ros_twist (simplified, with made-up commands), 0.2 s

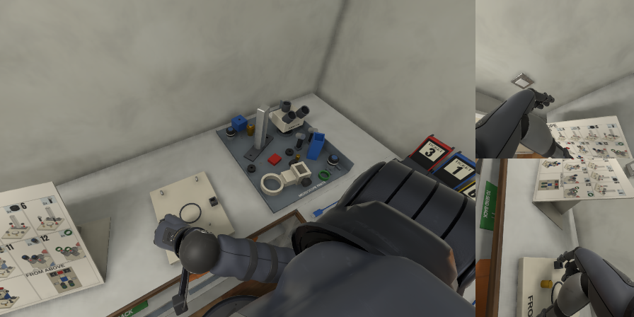R 369 -66 58, 26 -33 -91, 80 60 1, 71, tips 15 -12 123, 15 106 124, 6 44 74, -10 40 66, -21 39 59. L 550 200 443, 0 0 -100, -100 0 0, 96, tips 15 12 123, 21 -106 124, 4 -106 125, -13 -107 122, -28 -104 102. Base. Head -40 50. Camera 109 -49 645, 49 -41 -77, -64 -76 0

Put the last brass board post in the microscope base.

right_twist: {linear: {x: -0.001, y: -0.064, z: 0.019}, angular: {x: 0.00, y: 0.00, z: 0.00}}
right_gripper: {position: 0.067}
right_thumb: {thumb_x: 0.000, thumb_y: 0.020, thumb_z: 0.004}
right_index: {index_x: 0.001, index_y: -0.020, index_z: 0.005}
right_middle: {middle_x: 0.000, middle_y: 0.000, middle_z: 0.000}
right_ring: {ring_x: 0.000, ring_y: 0.000, ring_z: 0.000}
right_little: {little_x: 0.000, little_y: 0.000, little_z: 0.000}
left_twist: {linear: {x: 0.000, y: 0.000, z: 0.000}, angular: {x: 0.00, y: 0.00, z: 0.00}}
left_gripper: {position: 0.096}
left_thumb: {thumb_x: 0.000, thumb_y: 0.000, thumb_z: 0.000}
left_index: {index_x: 0.000, index_y: 0.000, index_z: 0.000}
left_middle: {middle_x: 0.000, middle_y: 0.000, middle_z: 0.000}
left_ring: {ring_x: 0.000, ring_y: 0.000, ring_z: 0.000}
left_little: {little_x: 0.000, little_y: 0.000, little_z: 0.000}
cmd_vel: {linear: {x: 0.000, y: 0.000}, angular: {z: 0.00}}
head: {pan: 0.00, tilt: 0.00}
